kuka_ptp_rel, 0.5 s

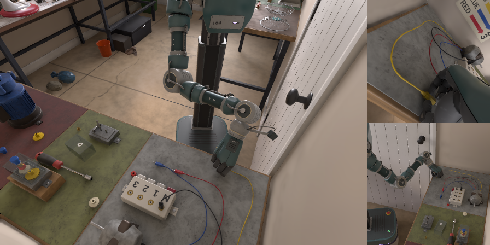R joints 37 4 -50 79 -12 -94 64, 595 -11 -2, -1 -19 -98, 91 -41 7, 3, tips 18 33 106, 18 57 108, 7 44 74, -10 40 66, -21 39 60. Torso joints 688. Base. Camera 970 -160 655, -67 1 -74, 0 100 2

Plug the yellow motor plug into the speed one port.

PTP_REL {A1 -2.34, A2 6.81, A3 1.41, A4 6.92, A5 2.46, A6 0.01, A7 -1.47}
GRIP(0.0)
SET_thumb({thumb_x 1.0, thumb_y 5.6, thumb_z -3.3})
SET_index({index_x 1.2, index_y -6.4, index_z -3.8})
SET_middle({middle_x 0.0, middle_y 0.0, middle_z -3.1})
SET_ring({ring_x 0.0, ring_y -0.1, ring_z -3.6})
SET_little({little_x 0.8, little_y -0.1, little_z -2.7})
